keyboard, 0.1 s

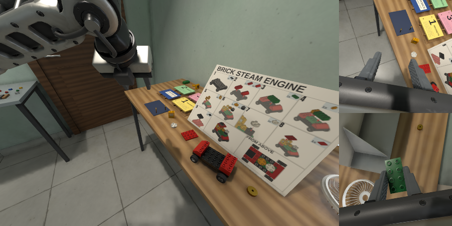R 546 169 274, -47 82 32, 56 0 83, 31. L -97 126 328, -2 77 64, 100 0 2, 56. Base. Camera 1132, 0 57 82, 100 0 0

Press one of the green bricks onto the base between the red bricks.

R> a13 r18 w7 x10
